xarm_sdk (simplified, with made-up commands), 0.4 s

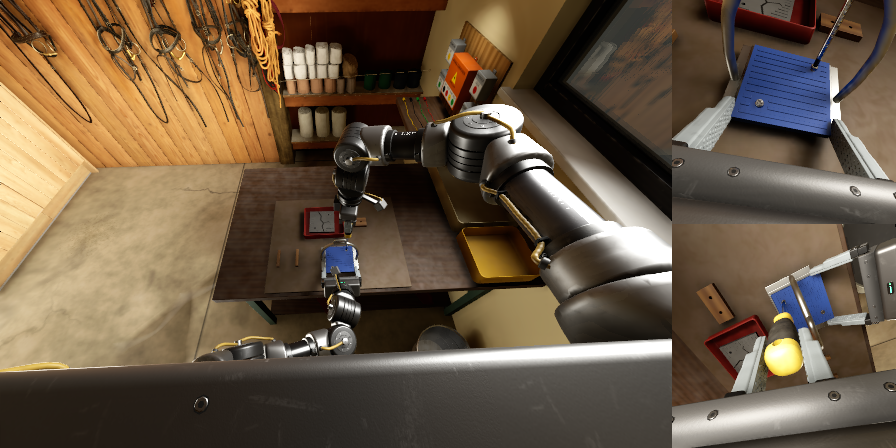R 540 -61 209, 0 0 -100, -98 20 0, 32. L 458 -33 33, 82 0 -57, 0 -100 1, 101. Base. Head -2 55. Camera 121 -3 818, 57 -2 -82, -4 -100 0
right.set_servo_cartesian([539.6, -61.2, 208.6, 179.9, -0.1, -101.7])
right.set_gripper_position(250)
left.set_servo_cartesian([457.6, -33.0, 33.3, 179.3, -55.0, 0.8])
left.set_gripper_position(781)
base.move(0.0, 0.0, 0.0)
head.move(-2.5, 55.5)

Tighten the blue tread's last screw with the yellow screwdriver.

right.set_servo_cartesian([538.9, -61.9, 207.4, 179.8, -0.2, -155.0])
right.set_gripper_position(4)
left.set_servo_cartesian([457.8, -33.1, 33.7, 179.5, -55.2, 0.7])
left.set_gripper_position(707)
